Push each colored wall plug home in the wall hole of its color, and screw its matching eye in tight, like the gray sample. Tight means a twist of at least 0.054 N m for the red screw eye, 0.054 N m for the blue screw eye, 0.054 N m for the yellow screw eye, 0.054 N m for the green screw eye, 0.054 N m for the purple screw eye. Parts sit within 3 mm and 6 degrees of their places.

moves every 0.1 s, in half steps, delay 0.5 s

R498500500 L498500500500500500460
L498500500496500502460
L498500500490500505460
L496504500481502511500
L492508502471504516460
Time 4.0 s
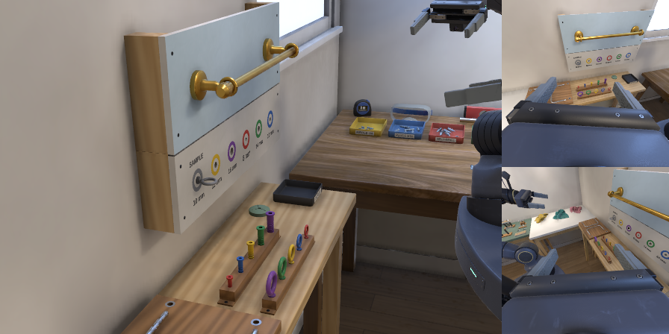C522 R600551560440535428424502564110e704564592 L572556447420527554558511581110e693561422

L486512505467504518460
L482518505465504516460
L478522507465504516472
L475526512465504516500
L471532514463506516500
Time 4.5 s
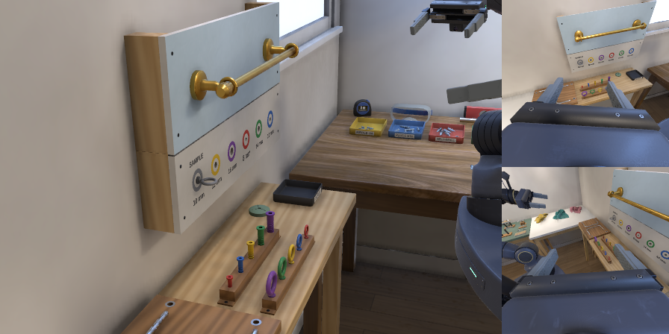C522 R600551560440535428424502564110e704564592 L571557447419528551558526577070e693562421

L467534514463506514500
L463538516465506514500e473484482
L461542518465506512500e469478482
L459546519463506512500e461470486
L457546519463506512500e457464493
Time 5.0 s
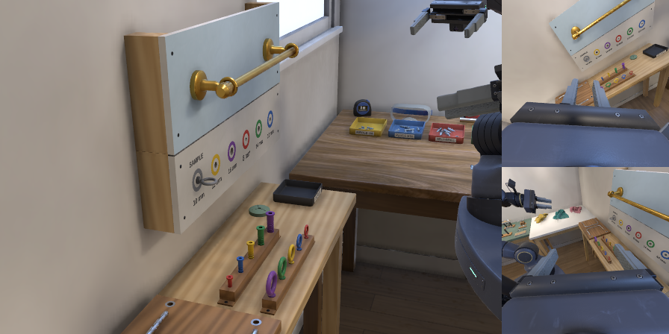C522 R600551560440535428424502564110e704564592 L565563449416531545554558561028e690561418

L455548521463506510500
L453552523463508510500
L451554523465508510500
L449556523462510508500
L447558525462510508500
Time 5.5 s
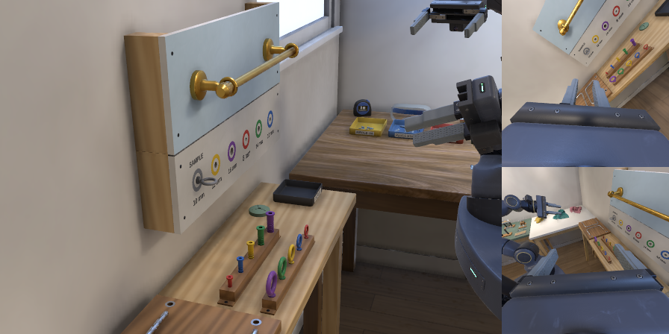C522 R599551560440535428424502564110e704564592 L556573454415535539549579537028e683556415

L447558525462510508500
L445560525462510506500
L445558525462510506500
L446560527462512506500
L445562525464514504500
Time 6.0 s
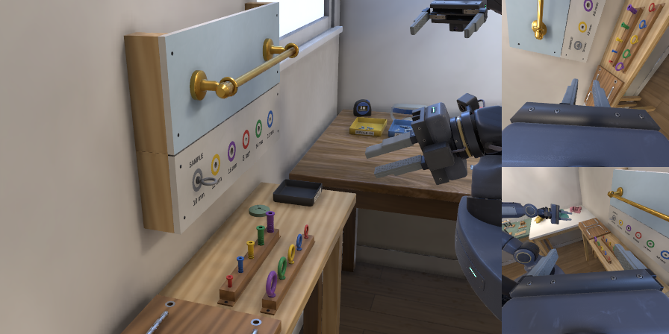C522 R599551560440535428424502564110e704564592 L543587460414540533543590503028e666543416

L447558523464514504500
L449558523464514504500
L449558525464514504500
L449556525462514504500
L451554525462516502500
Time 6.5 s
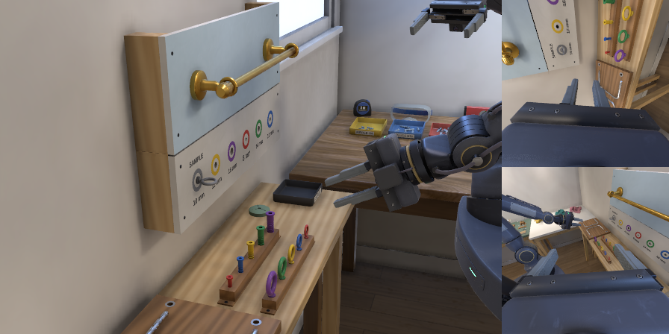C522 R599551561440535428424502565110e704564592 L529604467415545527536587468028e638529427

L451554523462518502500
L453552521466518502500
L457550521466518502500
L459546519466518500500
L461544516466518500500
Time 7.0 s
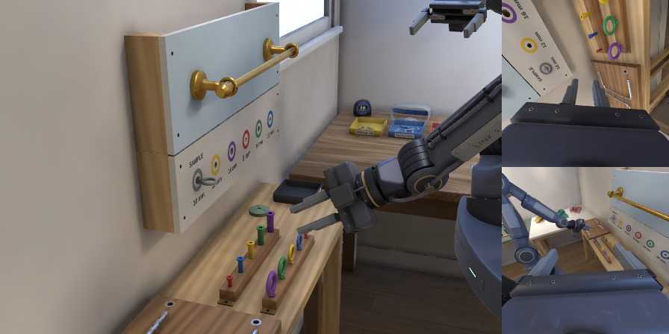C522 R599551561440535428424502565110e704564592 L515619474417551522527572436028e610530432

L463542516466520500500
L467538514466520500500
L469536512466522498500
L473532512468522498500
L477526509468522498500
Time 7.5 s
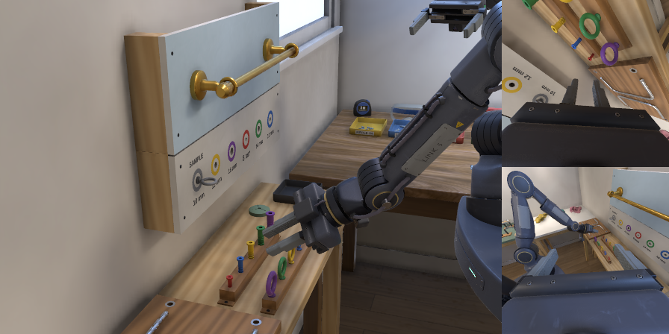C522 R599551561440535428424502565110e704564592 L501634480420557518512544411028e587537447

L480522507468522500500
L486516503474520500500
L492512500482516499500
L496504500490510499500
hold
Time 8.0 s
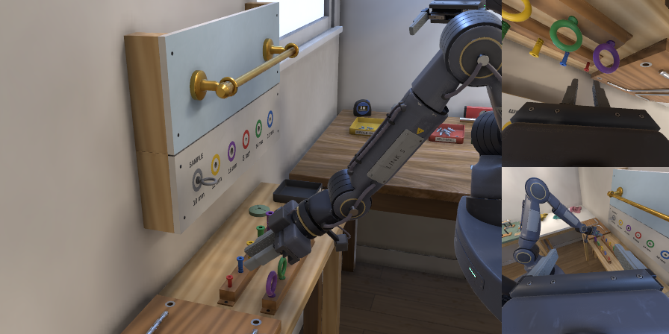C522 R599551561440535428424502564110e704564592 L493644483424564515493515401028e579542459

L500498498498500500500
hold
L502498500
hold
L494508500
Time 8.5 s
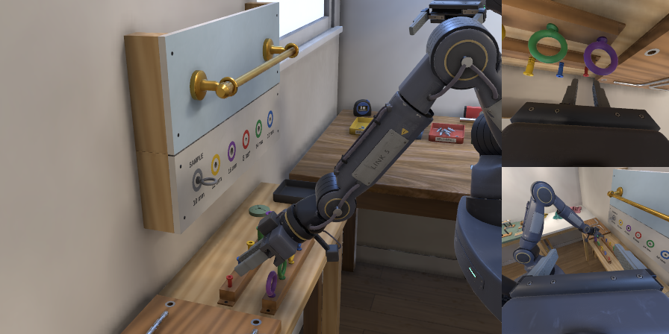C522 R599551561440535428424502564110e704564592 L490647484427566515481500402028e577544463

L484520501
L476528503
L474526504
L478520503
L486512503
